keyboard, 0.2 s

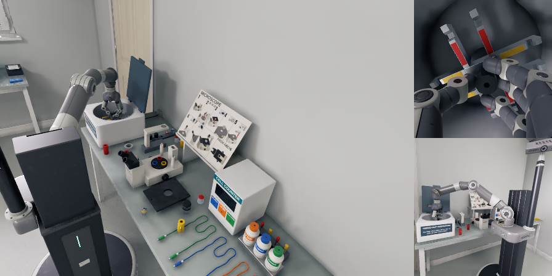R -553 908 1537, 1 100 0, 99 -1 17, 27, tips 0 -21 174, 30 8 173, 0 30 179, -30 8 173. Base. Camera 1844, 7 56 83, 99 -12 0

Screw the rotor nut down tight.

> e22 x15
